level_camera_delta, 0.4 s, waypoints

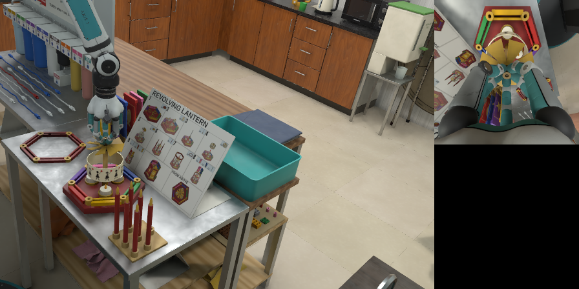R -252 709 1169, 1 100 -1, -78 1 63, 9, tips 0 -14 146, 14 -4 146, 8 10 146, -6 9 146, -11 -4 146. Base. Camera 1715, 7 50 86, 99 -14 0

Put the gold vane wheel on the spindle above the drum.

R500511500500500500491t500513493i483506489m492485490r510485489l517506489 B500500500
